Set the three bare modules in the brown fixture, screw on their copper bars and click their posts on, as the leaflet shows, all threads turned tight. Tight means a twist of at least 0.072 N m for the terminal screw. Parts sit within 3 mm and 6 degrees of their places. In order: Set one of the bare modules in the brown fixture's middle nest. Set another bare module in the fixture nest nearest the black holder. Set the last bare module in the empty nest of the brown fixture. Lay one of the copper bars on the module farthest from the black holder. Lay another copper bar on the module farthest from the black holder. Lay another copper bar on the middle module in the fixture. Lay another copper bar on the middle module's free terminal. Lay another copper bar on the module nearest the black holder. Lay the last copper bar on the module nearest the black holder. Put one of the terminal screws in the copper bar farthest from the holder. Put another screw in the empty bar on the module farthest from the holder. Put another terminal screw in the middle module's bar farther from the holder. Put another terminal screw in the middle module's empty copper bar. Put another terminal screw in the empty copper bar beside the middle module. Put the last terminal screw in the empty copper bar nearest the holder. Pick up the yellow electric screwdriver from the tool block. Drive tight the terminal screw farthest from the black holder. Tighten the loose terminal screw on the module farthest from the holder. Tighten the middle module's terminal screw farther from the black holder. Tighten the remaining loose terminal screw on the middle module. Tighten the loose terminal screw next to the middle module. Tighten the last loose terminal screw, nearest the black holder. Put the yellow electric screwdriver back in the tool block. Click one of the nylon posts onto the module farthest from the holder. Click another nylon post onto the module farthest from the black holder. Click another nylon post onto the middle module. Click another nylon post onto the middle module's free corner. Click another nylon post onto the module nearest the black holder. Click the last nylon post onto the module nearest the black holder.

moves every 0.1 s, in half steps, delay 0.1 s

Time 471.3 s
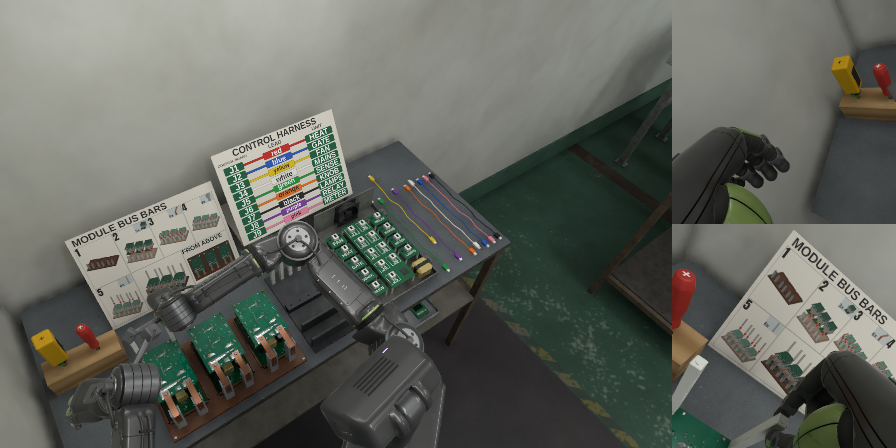C551 R410783398496600504441495581000t515537624i515560626m507544565r490541557l478540553e493725416 L407740329500600500599500487065t515494624i521413625m504413625r487413622l472410609e448715253

R502500500t500491500i499507499m500499503r500499504l500500502
R502500500t500493500m500500505
Ri500503500l501498503
Rt500499500m499501504r500500502l501498503
R502492500i500498500r500500502
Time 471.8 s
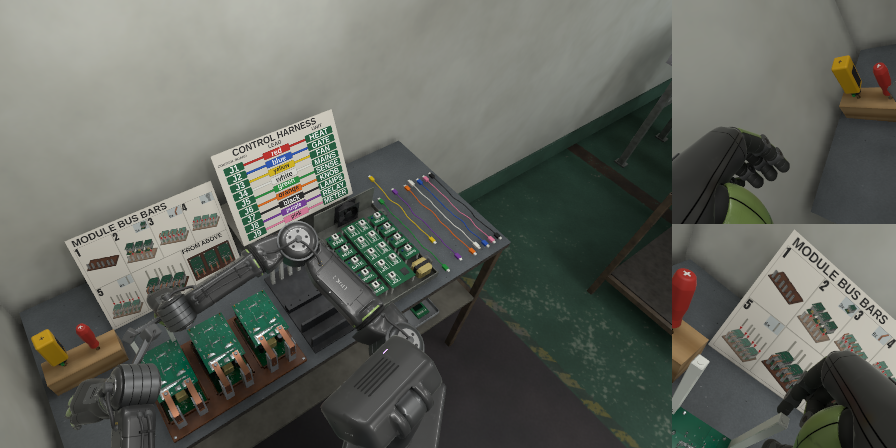C551 R410783398496600503441495581012t515528624i515567625m507544570r491540562l479539556e492725416 L407740329500600500599500487065t515494624i521413625m504413625r487413622l472410609e448715253

R502480500m500500502r500500502l500500502
R507464502i500499500m500500502r500500502
R516452508m500500502l500500501
R535458525r500500502l500500501e532480521
R559478548498502499500m500500501e554488545
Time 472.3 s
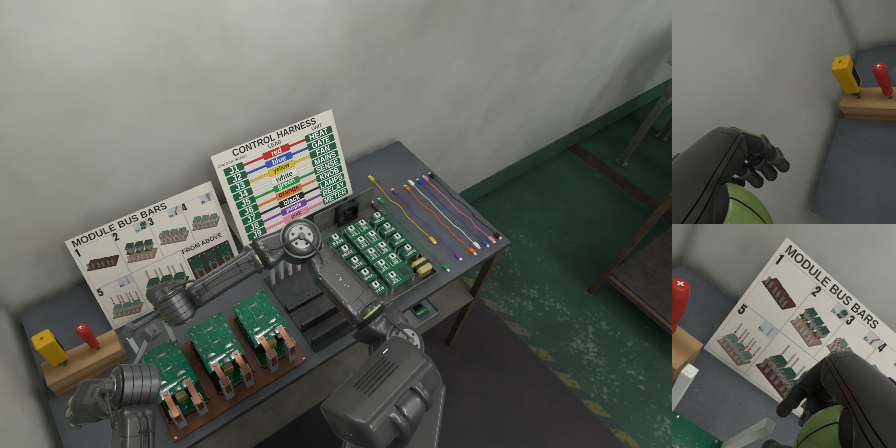C551 R411777399496600504441495581012t515528624i515566625m506544573r491540564l479538558e494722417 L407740329500600500599500487065t515494624i521413625m504413625r487413622l472410609e448715253

R577494564r499501501l500501501e570500559
R582500569e578508561
R582500569500500498500e581512557
R582498567e584516550
R584500566499502496500
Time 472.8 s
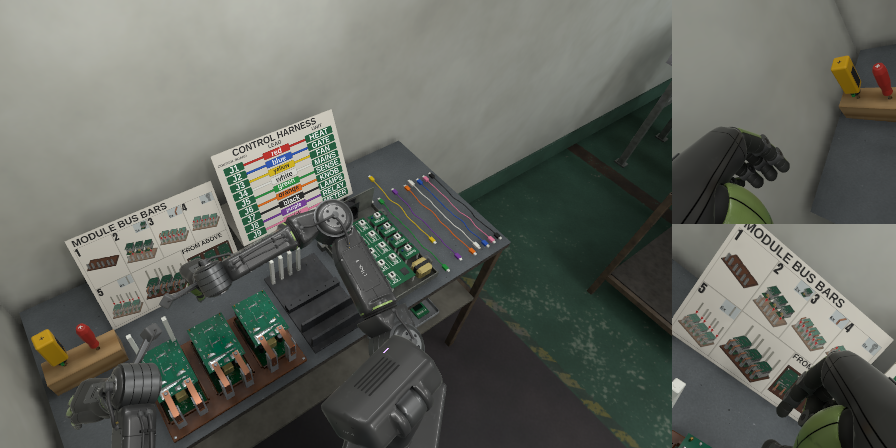C551 R432774417497600502442496581012t515528624i515566625m506543574r490540566l479539559e519723434 L408740329500600500599500487065t515494624i521413625m504413625r487413622l472410609e448715254

R584500566
R581498565
R582498567500502498500
R581498565
R581498565500500498500
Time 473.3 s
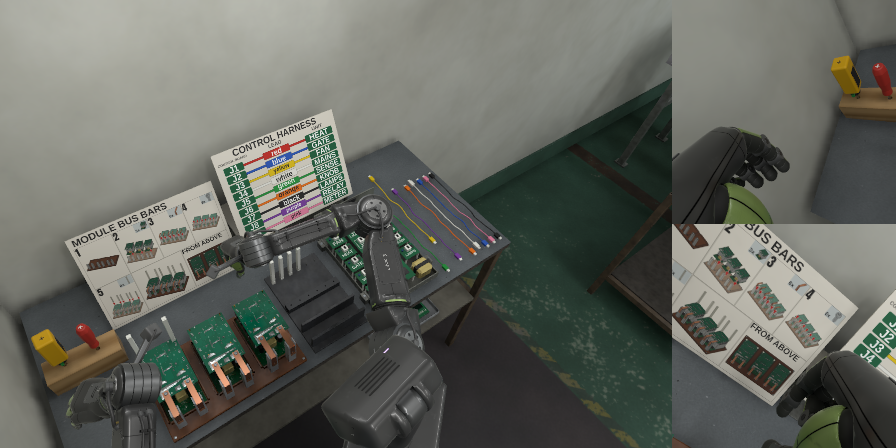C551 R452775434498600501443498582012t515528624i515566625m506543574r490540566l479539559e539731443 L408740329500600500599500487065t515494624i521413625m504413625r487413622l472410609e448715254

R579502565498500499500
R578506568500502498500
R574516571500502498500
R568530570
R562540572
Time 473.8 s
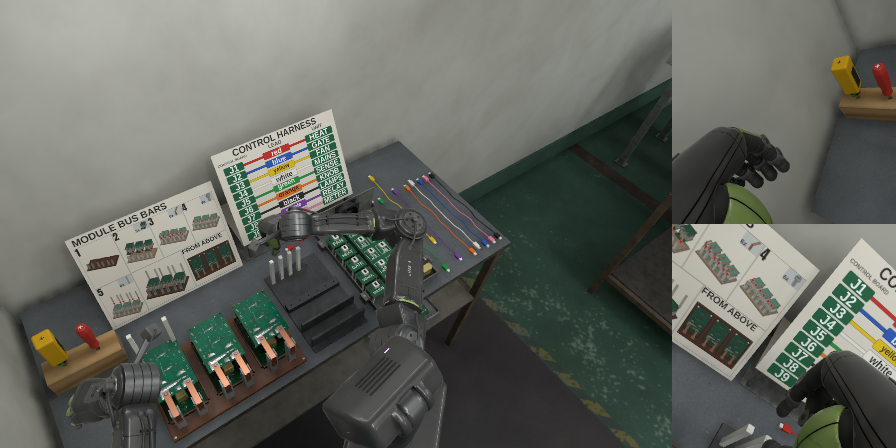C551 R475778455500600500443500582012t515528624i515566625m506543574r490540566l479539559e566750444 L407740329500600500599500487065t515494624i521413625m504413625r487413622l472410609e448715254

R558546572
R550550564e547546483
R540558548e533544484
R527554528e528526487
R513540511e517510492
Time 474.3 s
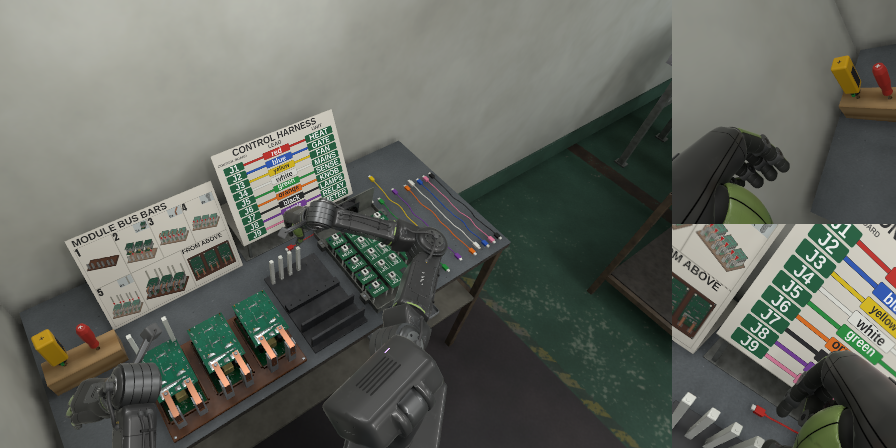C551 R488792471500600499443500582012t515528624i515566625m506543574r490540566l479539559e578761440 L408740329500600500599500487065t515494624i521413625m504413625r487413622l472410609e448715253

R506524499e505506497
Re500506498
hold
hold
hold
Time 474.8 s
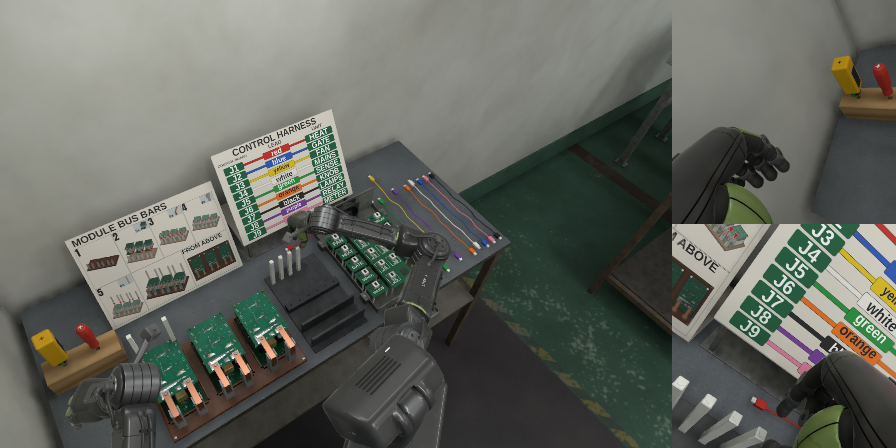C551 R489797472500600500443500582012t515528624i515566625m506543574r490540566l479539559e579762439 L407740329500600500599500487065t515494624i521413625m504413625r487413622l472410609e447715253

hold
hold
hold
R501496496
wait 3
R500508500t500503499i500497499
R500520500t501507498i501493498m500500498r500500498l500500499
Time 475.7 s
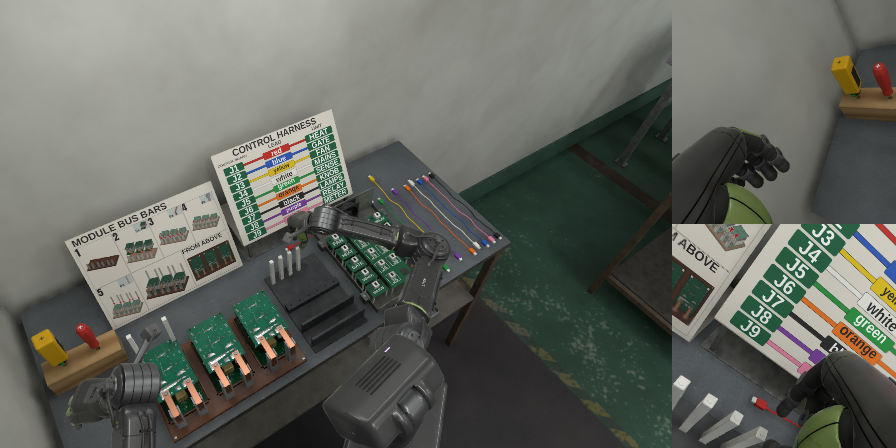C551 R489797472500600500443500582012t515528624i515566625m506543574r490540566l479539559e579762439 L407740329500600500599500487065t515494624i521413625m504413625r487413622l472410609e447715253

R500530498t500502500i500497500m500500501r501500500l501500500
R500534498t500505499i500495499m500500499r500500499l500500499
R501530498t500508498i501493498m500500497r500500497l501500497
R501524498t500497501i500502501m500500501r500500501l500500501
R501512498t500495502
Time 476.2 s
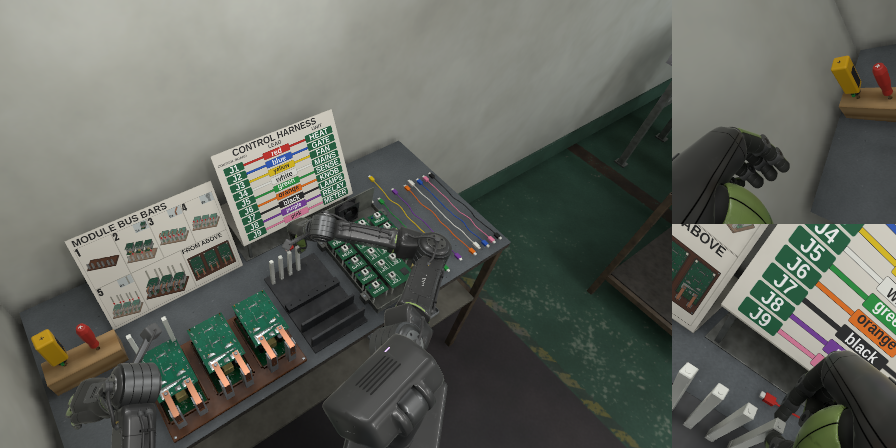C551 R489806472500600500443500582001t515535623i516559624m506543572r490540563l479539557e579762439 L407740329500600500599500487065t515494624i521413625m504413625r487413622l472410609e447715253

Rt500494502i499506502m500500502r500500502l500500502
Ri499502500m500500501r500500501
Rt500506500i500494500
hold
Rt500507500
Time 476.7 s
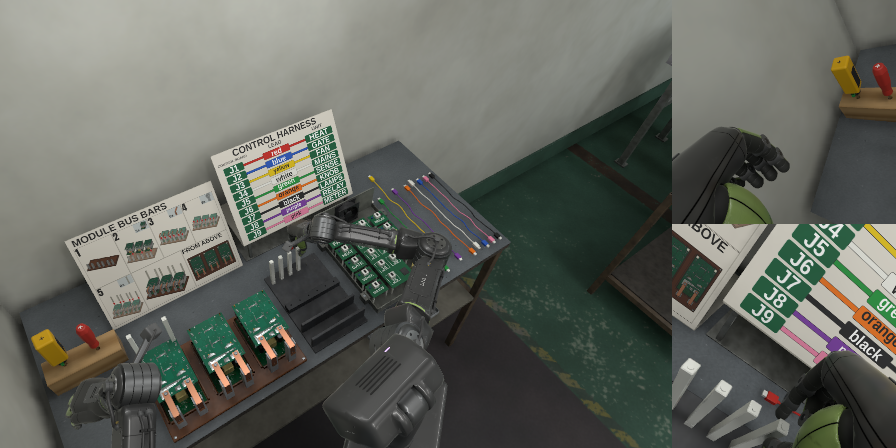C551 R489807472500600500443500582003t515534625i516560626m507543574r490540566l479539559e579762439 L407740329500600500599500487065t515494624i521413625m504413625r487413622l472410609e447715253

Rt500506500i501494500
Rt500503499i501495499
Rt501508497i502490497m500500498r500500498l500500499
Rt501512495i502486494m500500497r500500497l501500497
Rt501514495
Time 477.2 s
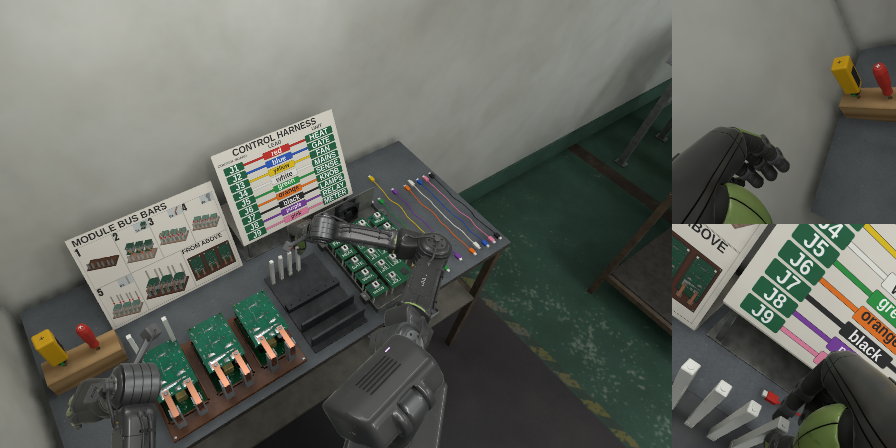C551 R489807472500600500443500582000t515535625i516557626m507543574r490540565l479539559e579762439 L407740329500600500599500487065t515494624i521413625m504413625r487413622l472410609e447715253

Rt501515495i502487495m500500497r500500497
Rm500500497r500500497l500500498
Rm500500497l500500498
Rm500500497r500500497l500500498
R501498498m500500497r500500497l500501498
hold
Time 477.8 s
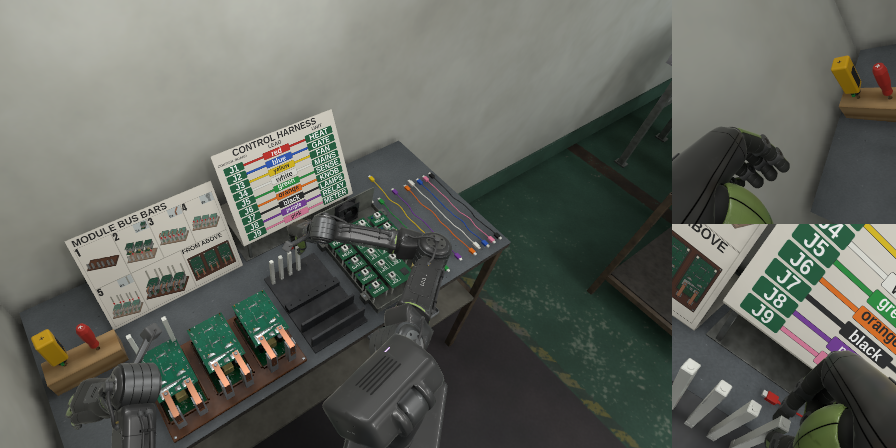C551 R489807472500600500443500582000t515536624i516557626m507543569r490540561l479539555e579762439 L407740329500600500599500487065t515494624i521413625m504413625r487413622l472410609e447715253

Rt502514495m500500497r500501498l500501498
hold
hold
R501484498t502514496m500501498r499501498l500501499
R501472498
R501462496
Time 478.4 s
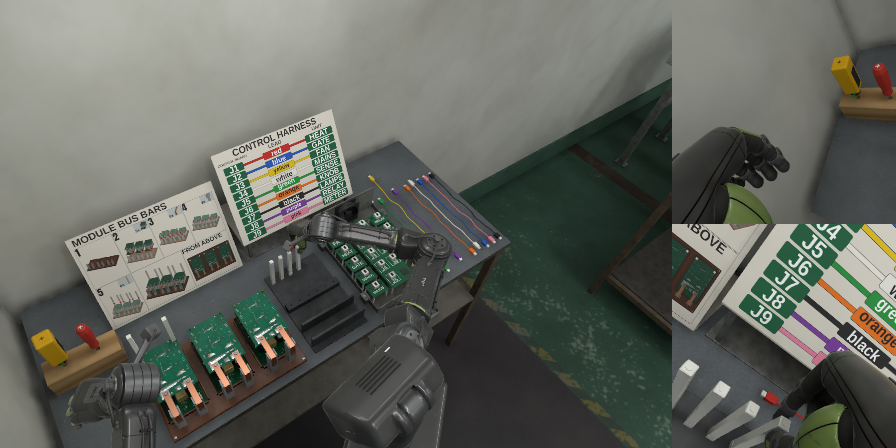C551 R489804472500600500443500582000t515536624i516557626m507544564r490541557l478541552e579762439 L407740329500600500599500487065t515494624i521413625m504413625r487413622l472410609e447715253

R502452491m500501499r500502499l500501499
R503438479
R504430464
R491426445
R475428430
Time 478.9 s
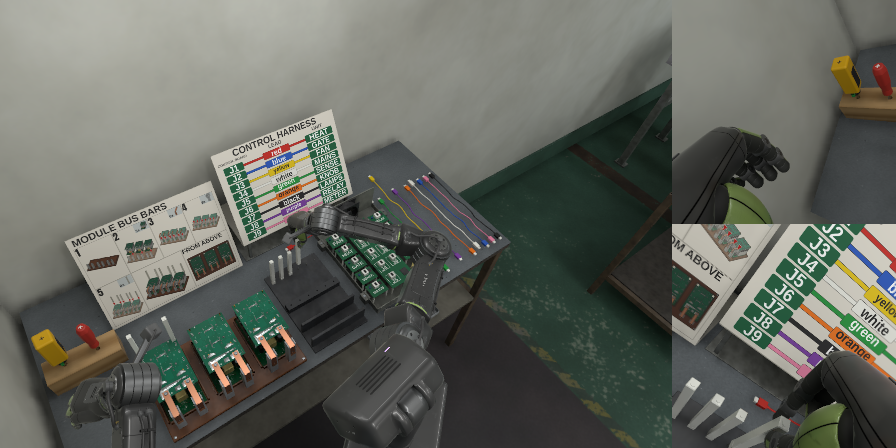C551 R489790467500600500443500582000t515536625i516557626m507545563r490543556l478542551e579761439 L407740329500600500599500487065t515494624i521413625m504413625r487413622l472410609e447715253

R461436421
R452446419500500498500
R442460421
R432470424
R423482428
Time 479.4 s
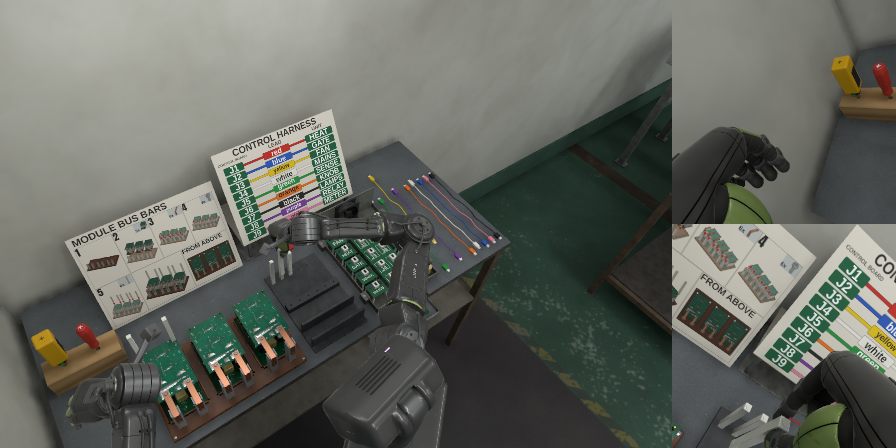C551 R474776445500600500443500582000t515536625i516557626m507545563r490543556l478542551e561745445 L407740329500600500599500487065t515494624i521413625m504413625r487413622l472410609e447715253

R416492432
R414496434e403436490
R414496434
R416494434
R416496432
